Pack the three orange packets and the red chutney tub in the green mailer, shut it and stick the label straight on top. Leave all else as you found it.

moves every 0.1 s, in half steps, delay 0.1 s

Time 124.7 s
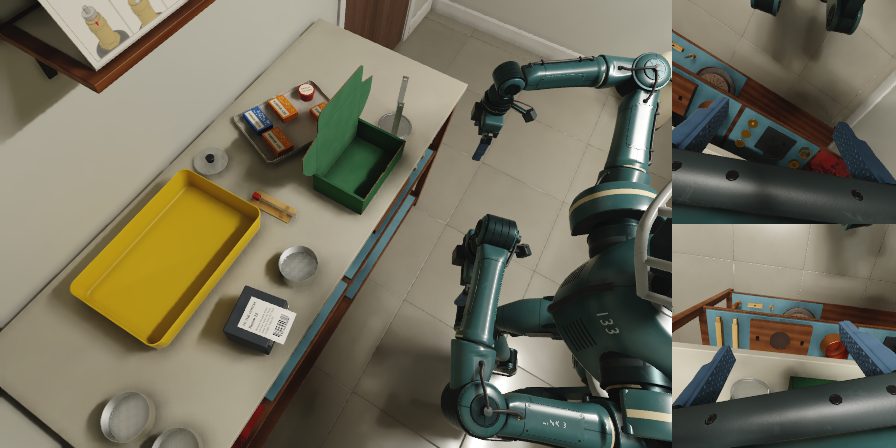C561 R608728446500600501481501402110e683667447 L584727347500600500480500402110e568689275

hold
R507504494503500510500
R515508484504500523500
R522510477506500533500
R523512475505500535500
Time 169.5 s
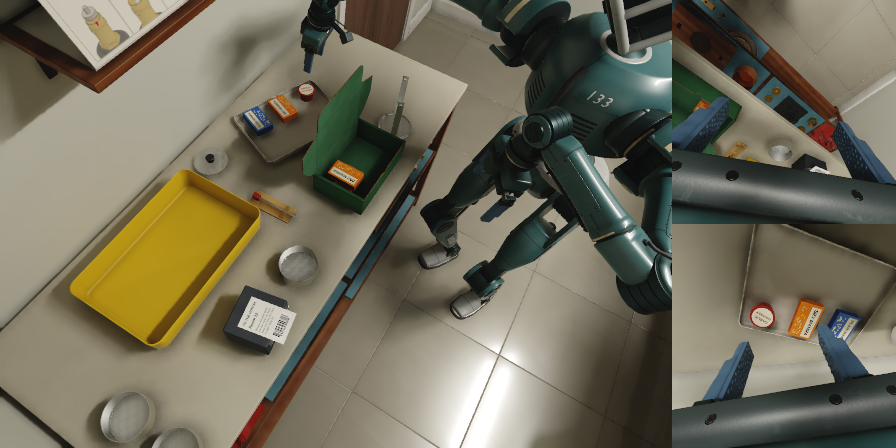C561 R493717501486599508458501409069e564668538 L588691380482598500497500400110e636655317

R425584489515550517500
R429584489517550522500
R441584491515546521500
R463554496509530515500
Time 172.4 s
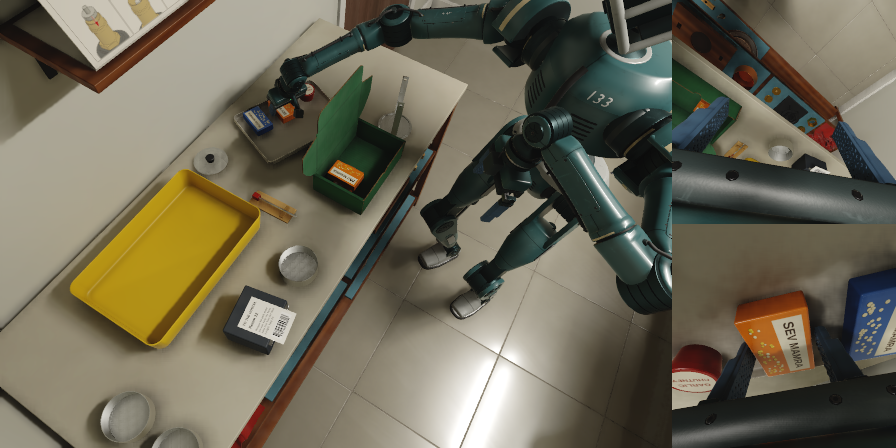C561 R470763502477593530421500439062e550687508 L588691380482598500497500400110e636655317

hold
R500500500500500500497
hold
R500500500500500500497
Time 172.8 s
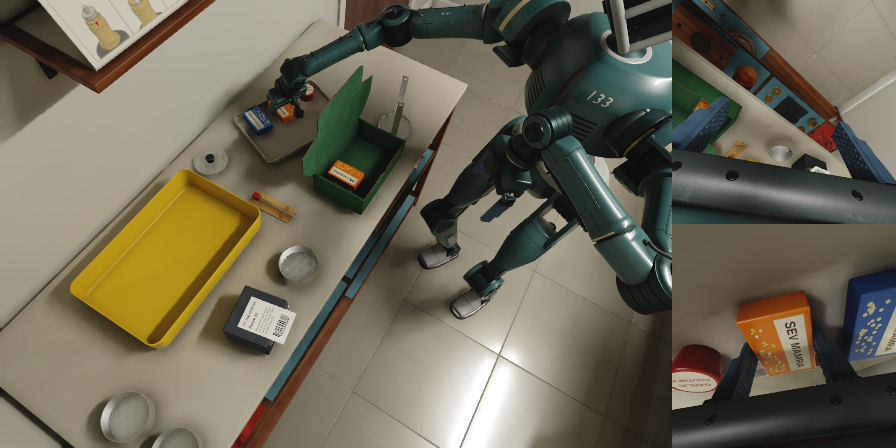C561 R470763502477593530421500439056e550687508 L588691380482598500497500400110e636655317

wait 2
R500468500498500499497
R504436501496500499500
R521416517493498497500e514452568
R542418530487496495500
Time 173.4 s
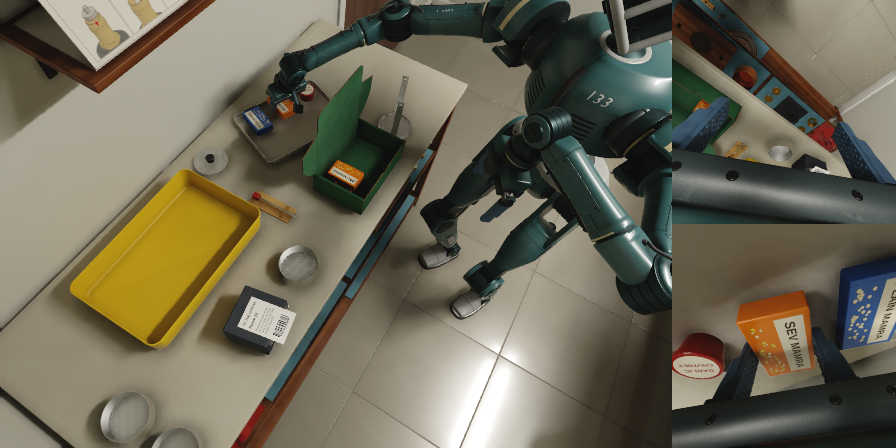C561 R471754502478593528421499439055e551681516 L588691380482598500497500400110e636655317

R562422540483494493497
R571428537483492493500
R579432534486492492500
R583434525488492493500
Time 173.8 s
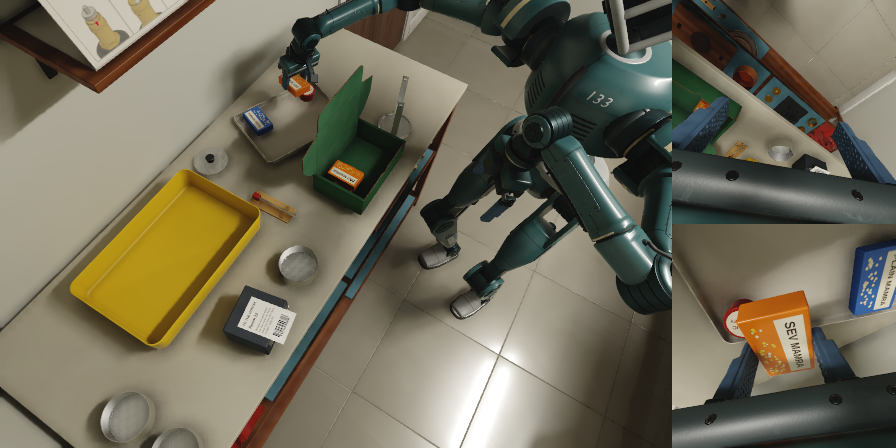C561 R482740509480596518423496436055e560674532 L588691380482598500497500400110e636655317

R588434518489492496500
R589434510489494496500
R590436502491494496500
R589436493493492497500
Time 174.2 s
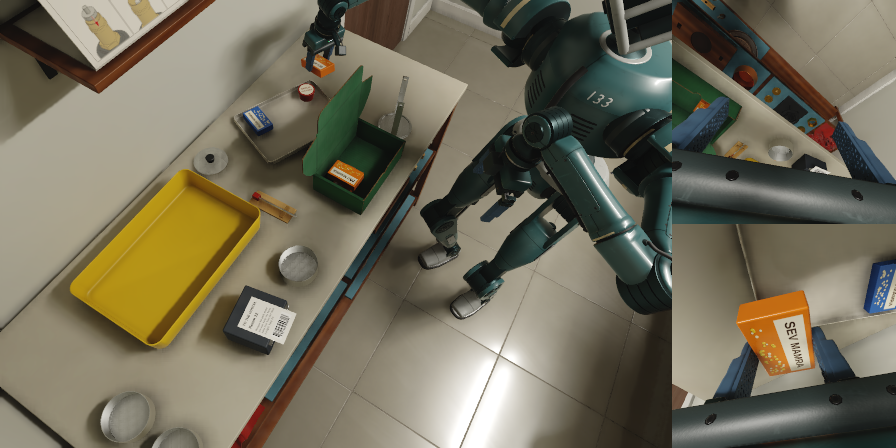C561 R502724513483598509427493432055e578664550 L588691380482598500497500400110e636655317

R588438486494492498500
R589440478494492498500
R589442467496492499500
R588444458496492499500
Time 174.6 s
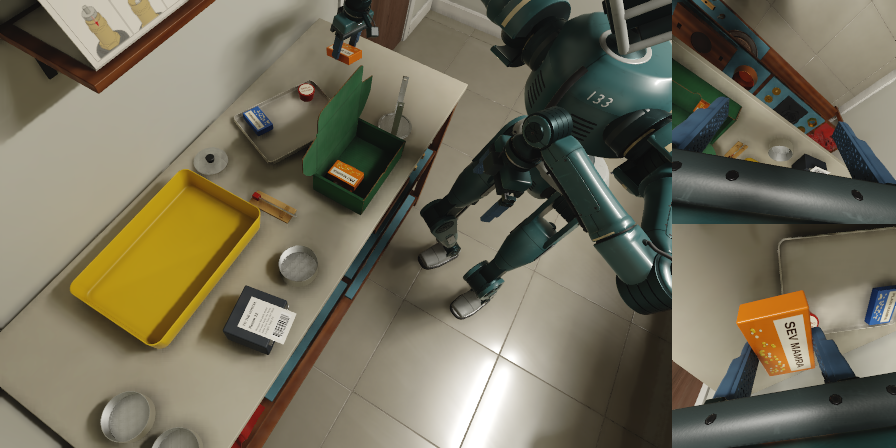C561 R521711510483598504431491428055e590659556 L588691380482598500497500400110e636655317

R584452447498494499500
R579460437500494500500e503506503
R574470424501492503500
R562484415503492503500
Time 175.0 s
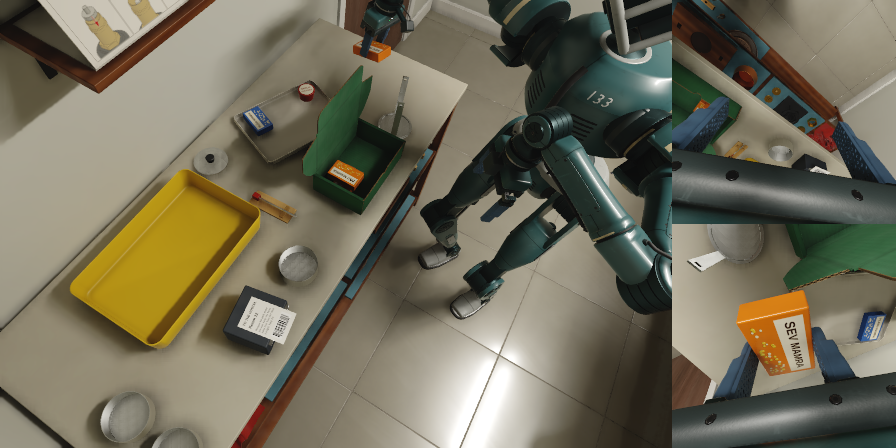C561 R538701498481598502435489425055e591659557 L588690380482598500497500400110e636655317

R548504407506492502500
R533522403506492502500
R514542406507492503500
R499560416509492506500
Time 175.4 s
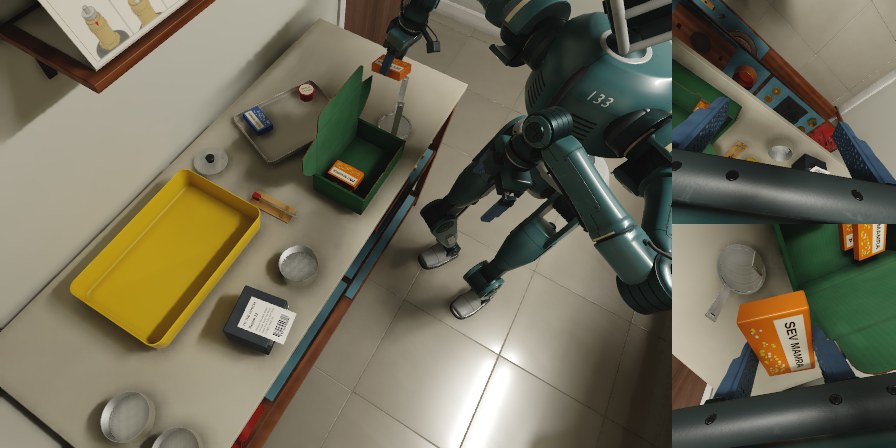C561 R547703479478598505440490421055e573664546 L588691380482598500497500400110e636655317

R483574424510492506500
R472582437510492506500e438538430
R464588449512492507500
R458592459514492508500
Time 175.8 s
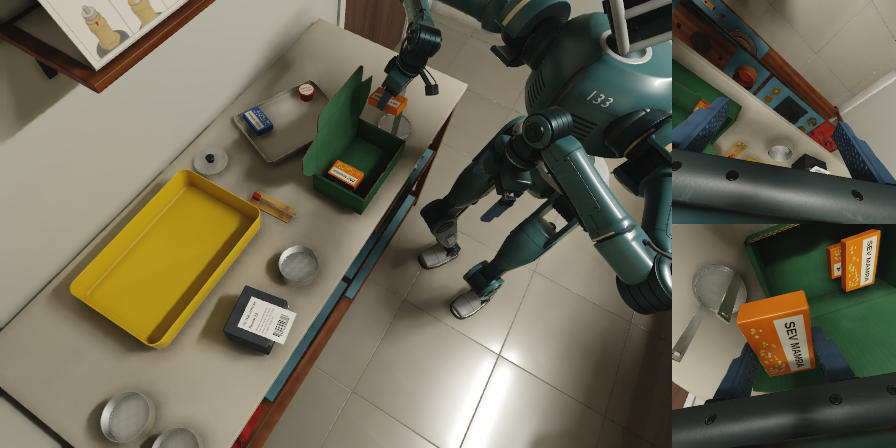C561 R544719464474596511445494417055e559673531 L588691380482598500497500400110e636655317

R458596470514494508500
R461590480512496507500
R475558492509498506500
R490520498
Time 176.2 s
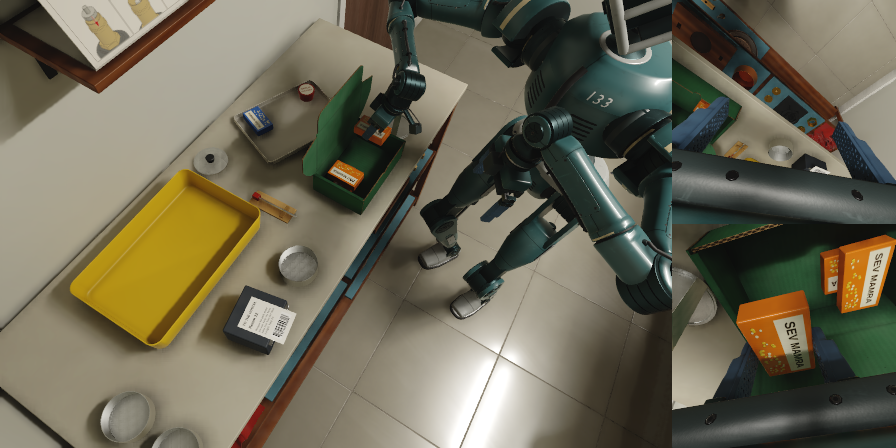C561 R537736458469593518448499415055e555680523 L588691380482598500497500400110e636655317

R497502501
hold
hold
hold
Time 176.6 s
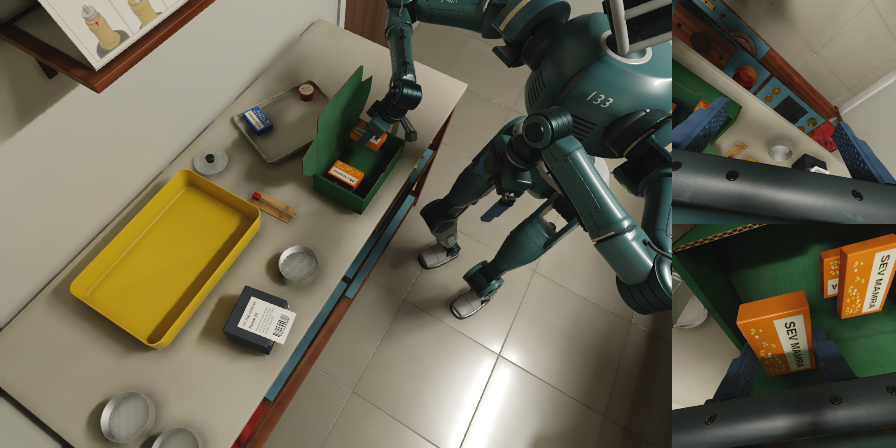C561 R535739458468593520448500415055e555681522 L588691380482598500497500400110e636655317

hold
R499498502
hold
R500498500
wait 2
R498540499
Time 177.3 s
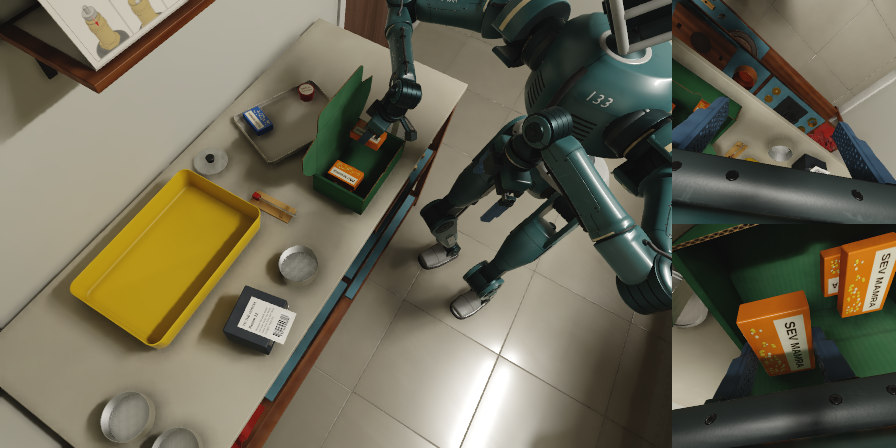C561 R535739458468593520448500415055e555681522 L588691380482598500497500400110e636655317

R494578500
R494600500e503530488
R492592499
R496570499
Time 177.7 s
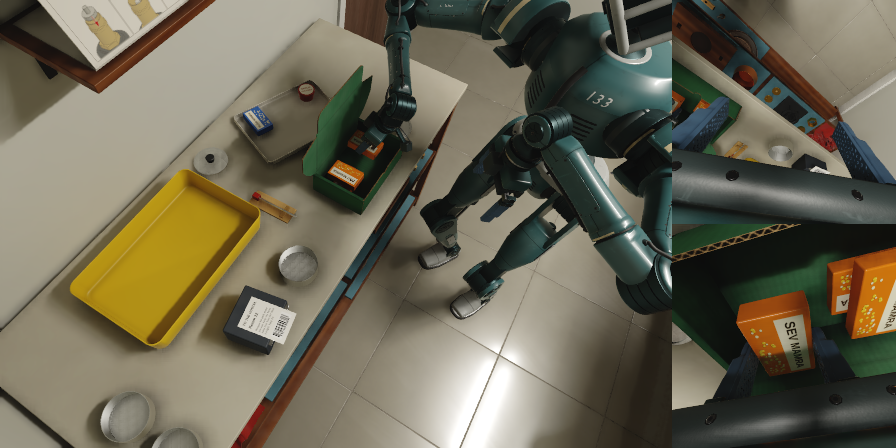C561 R534752458468593520448500415055e555686521 L588691380482598500497500400110e636655317

R499544502
R500518500
R500506500500498500514
hold
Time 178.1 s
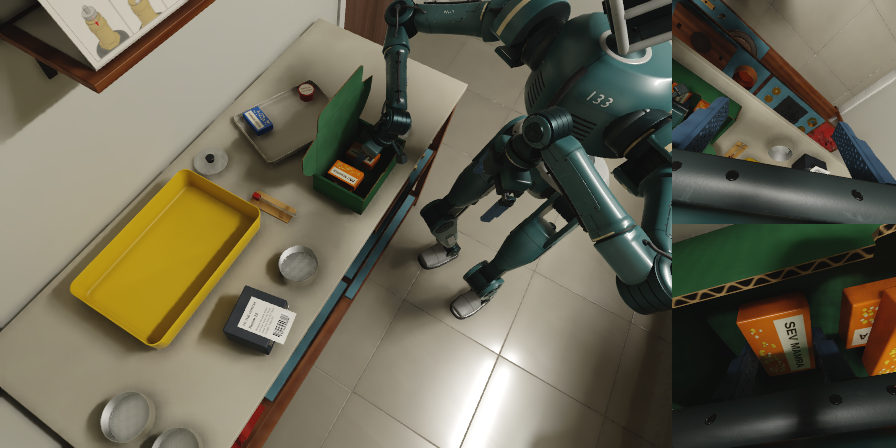C561 R534763458468593519448500415055e556690519 L588691380482598500497500400110e636655317

R500500500500500500500
hold
hold
hold
R500460500
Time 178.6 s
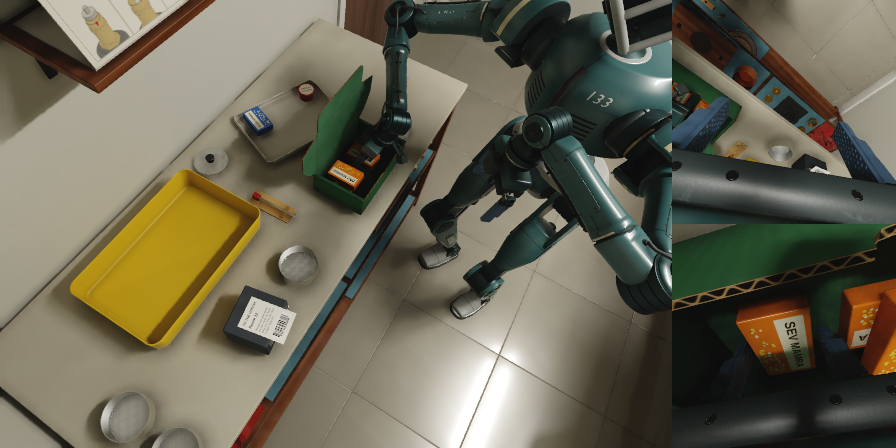C561 R534763457468593519449500414069e556690519 L588691380482598500497500400110e636655317

R500420500
R502394501493502495500
R505392504489502489500e504450534
R507392514487502488500e510448539
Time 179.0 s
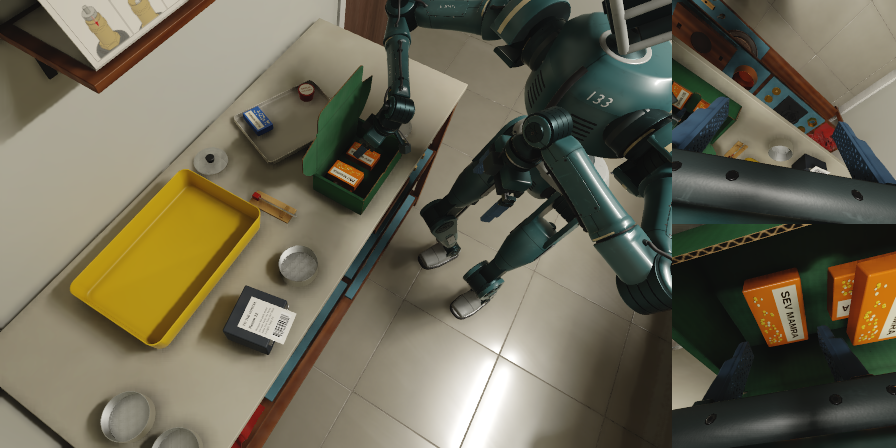C561 R534746458470594517448498415069e556682524 L588691380482598500497500400110e636655317

R510392523487500488500e518446546
R514396536487496488500
R516402545488490487500
R517412559490488487500
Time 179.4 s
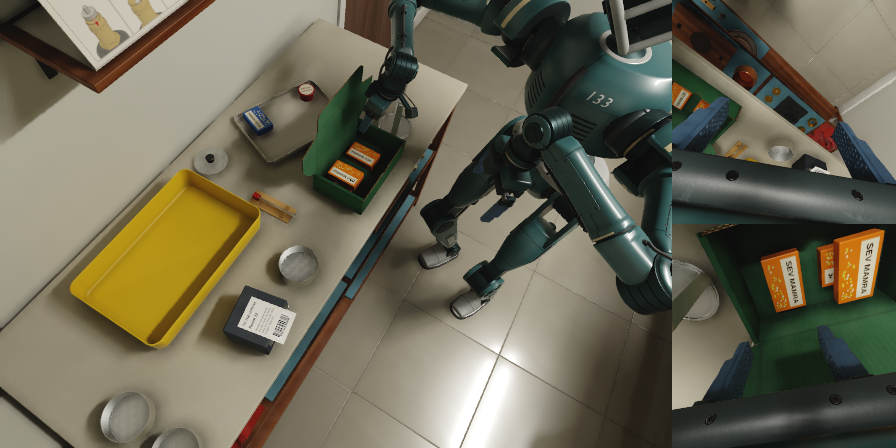C561 R536724464478597508449495414069e562671535 L588691380482598500497500400110e636655317

R519420570489488489500
R520430579490488492500
R519442587492486493500
R513458596494486493500
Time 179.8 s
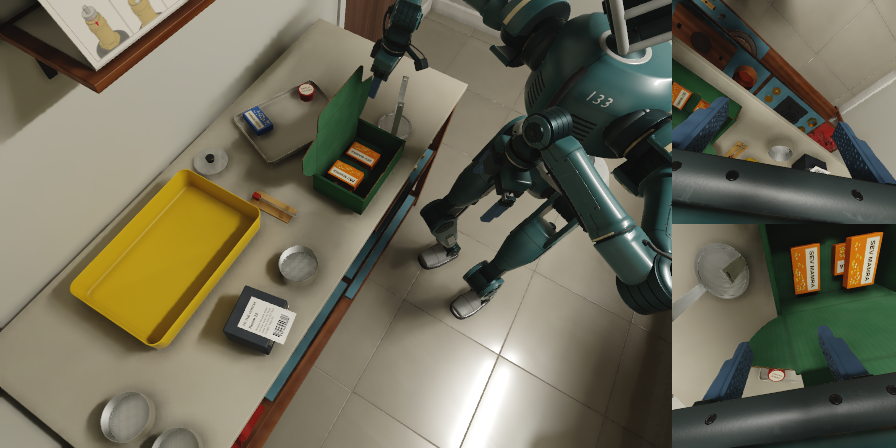C561 R540709477484599500456493411069e574664547 L588691380482598501497500400110e636655317

R501474604495486496500
R480496602496486499500
R459518591498486499500
R435540575500486500500
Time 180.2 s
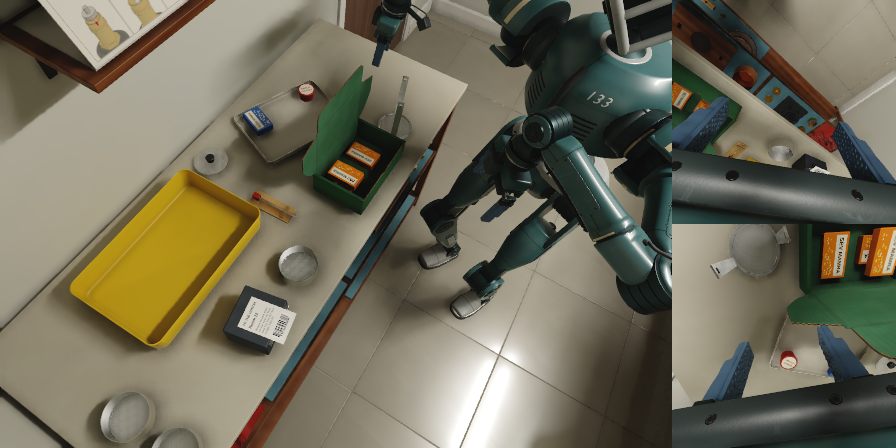C561 R540703498487599495465490407069e595658558 L588691380482598500497500400110e636655317

R421552557500484500500
R414560543501484503500
R409562532504484506500
R410564524506484507500
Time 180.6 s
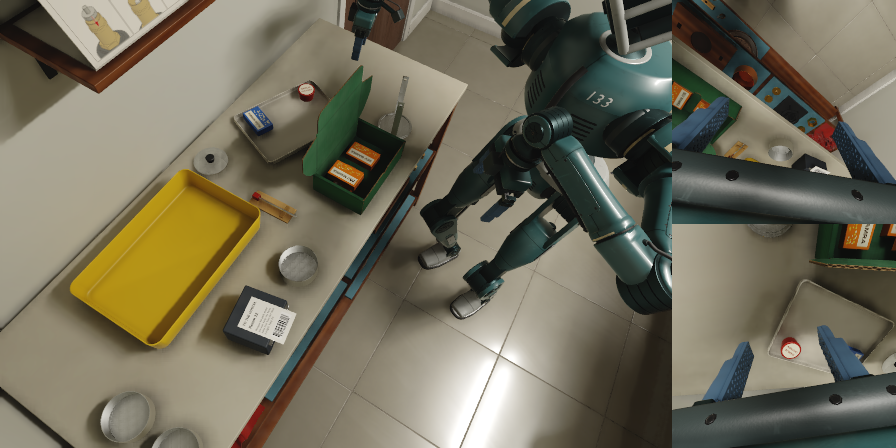C561 R524713511488599493475490404069e593658557 L588691380482598500497500400110e636655317

R408566519508484507500
R406568518508484507500
R410572515510482508500
R417578514511482509500
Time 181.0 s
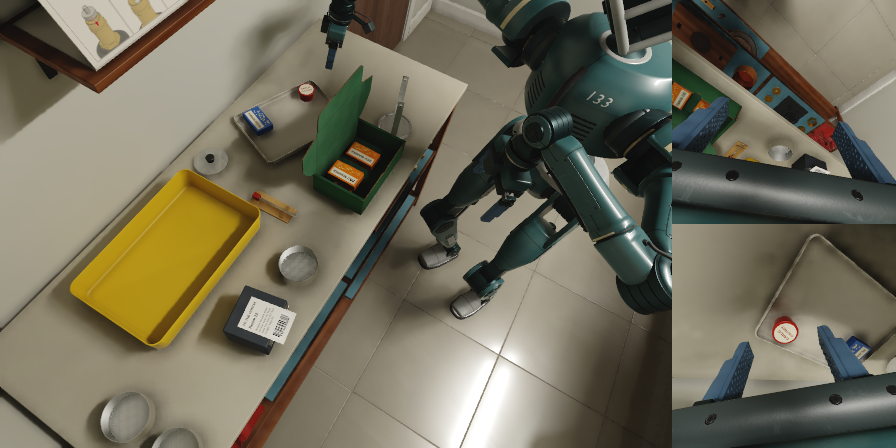C561 R503728517484599496489494401069e578665550 L588691380482598500497500400110e636655317

R430578508511484509500
R458550502508490507500
R486520498
hold
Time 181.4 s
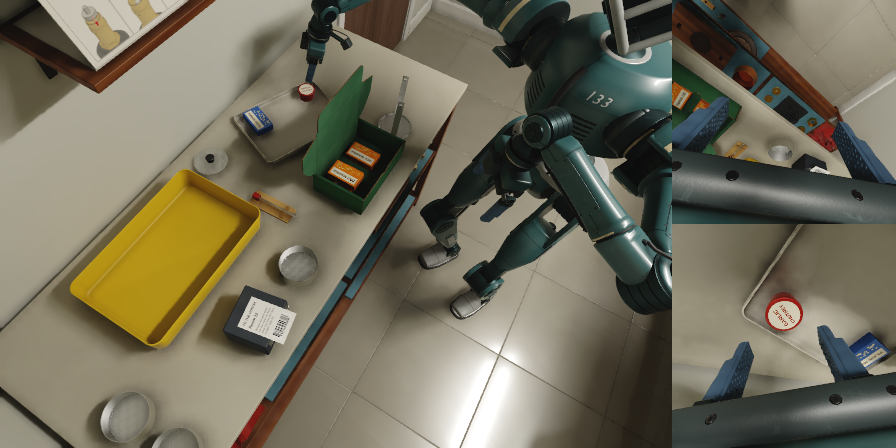C561 R491741519480598500498500400069e572669545 L588691380482598500497500400110e636655317

R499500497
hold
R498506499
R490542498e484504487
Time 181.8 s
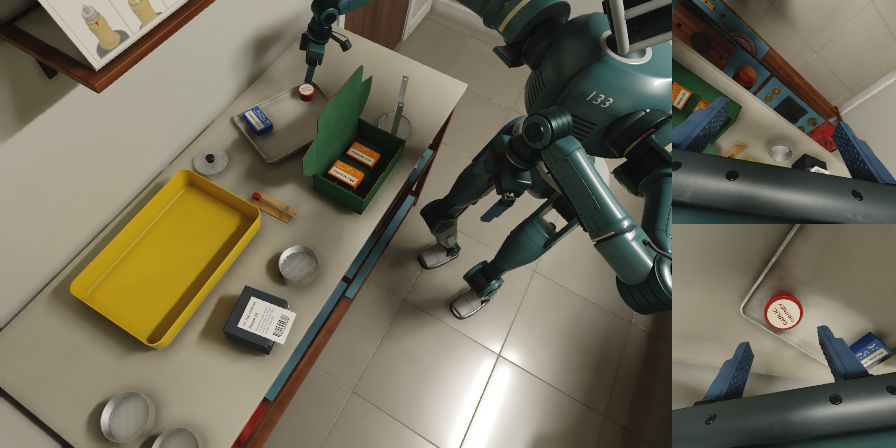C561 R491741519479598500498500400069e571670545 L588691380482598500497500400110e636655317

R484578498e472520474
R484582498
R494572500
R498554499
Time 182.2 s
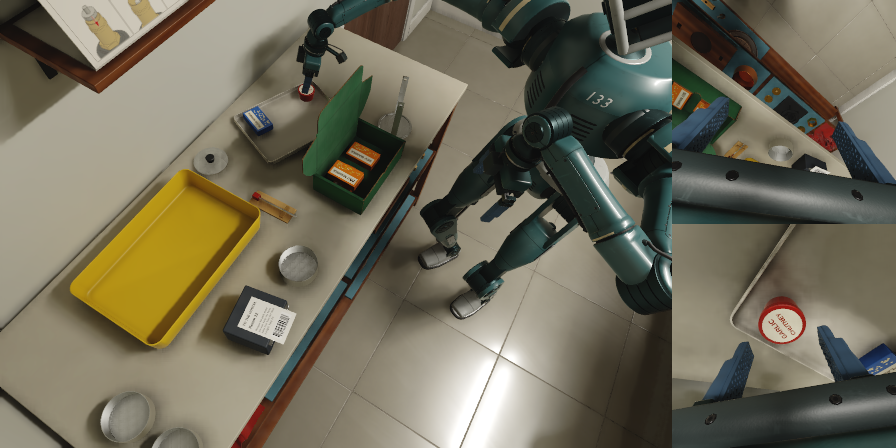C561 R489754518479598500499500400069e567673541 L588691380482598500497500400110e636655317

R500538500
R500520500
hold
hold
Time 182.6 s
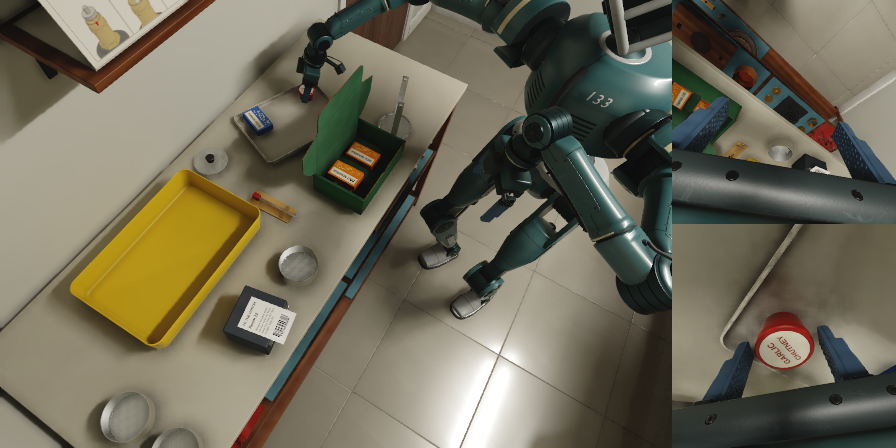C561 R489762518479598500499500400069e565676538 L588691380482598500497500400110e636655317

R500500500500500500497
hold
R500500500500500500497
hold
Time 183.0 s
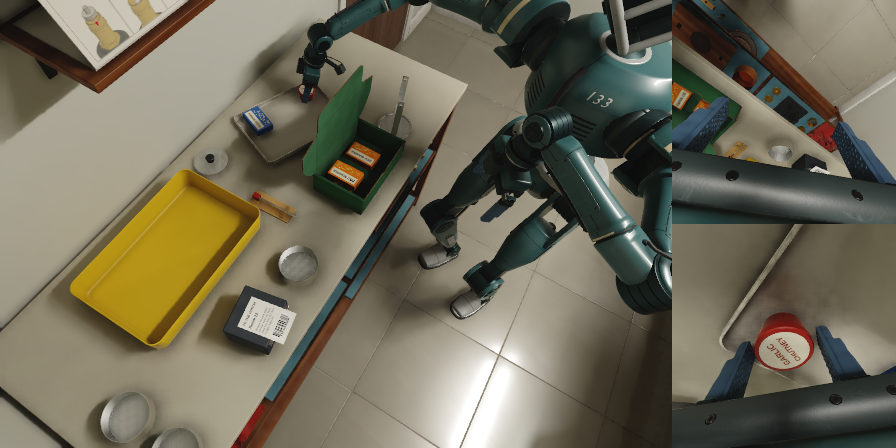C561 R489762518479598500499500400063e565676538 L588691380482598500497500400110e636655317

R500500500500500500497
hold
R500500500500500500497
hold
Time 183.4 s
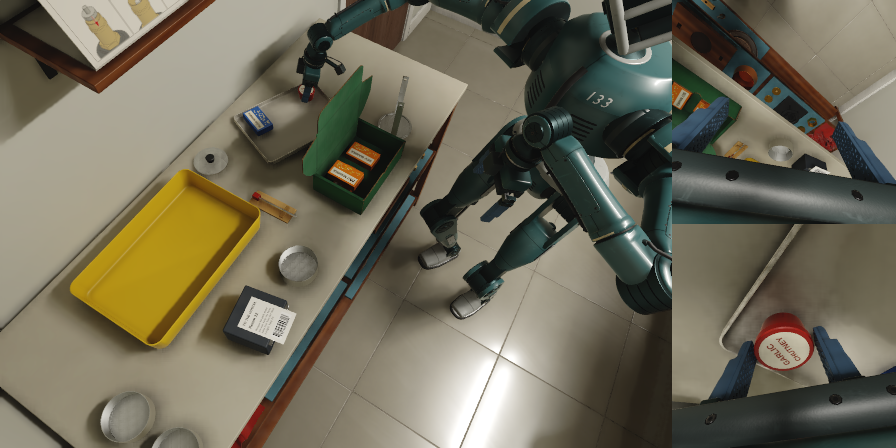C561 R489762518479598500499500400060e565676538 L588691380482598500497500400110e636655317

R500500500500500500497
hold
R500500500500500500497
hold
hold
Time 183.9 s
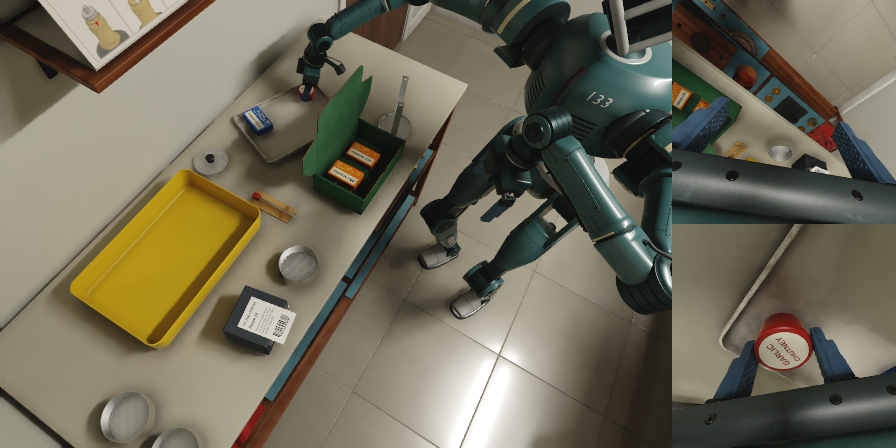C561 R489762518479598500499500400054e565676538 L588691380482598500497500400110e636655317

R500466500500502500497
R503430499498502499500
R512402496497504497500
R528396494496504494497
